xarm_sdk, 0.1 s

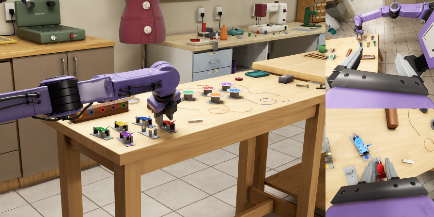R 770 -190 33, 39 46 -80, 92 -12 38, 32. L 452 185 371, 10 -81 -58, -94 10 -31, 94. Camera -115 -1246 486, 61 73 -29, 77 -64 1
right.set_servo_cartesian([769.9, -190.5, 32.5, 154.3, -27.7, 95.1])
right.set_gripper_position(285)
left.set_servo_cartesian([451.8, 185.2, 370.7, -151.7, -49.0, -118.2])
left.set_gripper_position(850)

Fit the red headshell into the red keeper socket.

right.set_servo_cartesian([770.3, -190.5, 31.1, 154.2, -27.8, 95.1])
left.set_servo_cartesian([451.6, 185.2, 370.9, -151.7, -49.0, -118.2])
